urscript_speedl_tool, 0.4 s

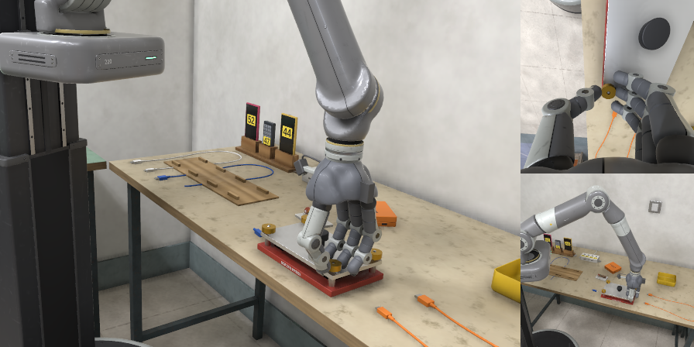R 143 393 810, 0 100 0, 80 0 60, 23, tips 0 -22 175, 30 18 177, 0 24 178, -30 19 176. Base. Camera 458, 2 30 96, 100 -5 0

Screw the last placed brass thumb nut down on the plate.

speedl(in_tool([0.004, 0.002, 0.001, -0.01, 0.00, 2.05]), a=5)
rq_move(242)
set_thumb([0.000, 0.002, 0.000])
set_index([0.000, -0.003, 0.001])
set_middle([0.000, 0.000, 0.000])
set_ring([0.000, -0.003, 0.000])
set_base([0.000, 0.000, 0.000])
